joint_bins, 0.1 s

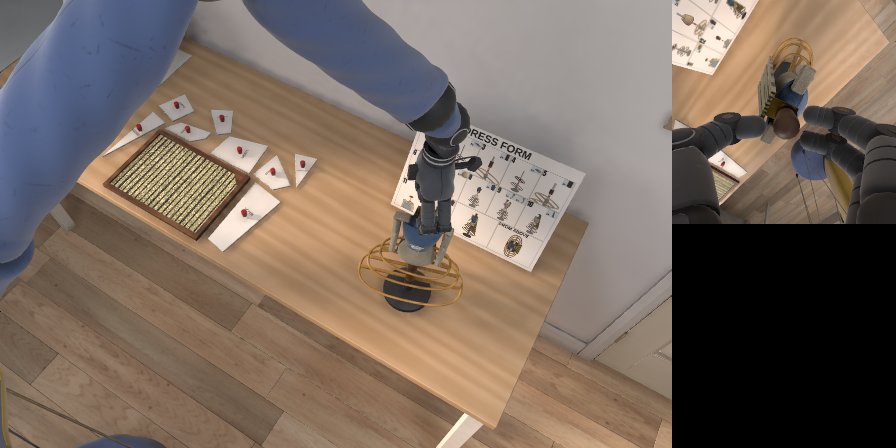R joints -15 133 -76 96 5 34 -65, 204 -1009 1134, -1 -1 -100, -98 22 0, 37, tips 0 -30 158, 15 29 160, -15 29 160. Torso joints 857. Base. Camera -326 -639 2087, 50 -17 -85, -32 -95 0

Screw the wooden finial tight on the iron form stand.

119 129 126 128 140 127 92 62 128 128 128 128 128 128 128 128 128 128 128 128 128
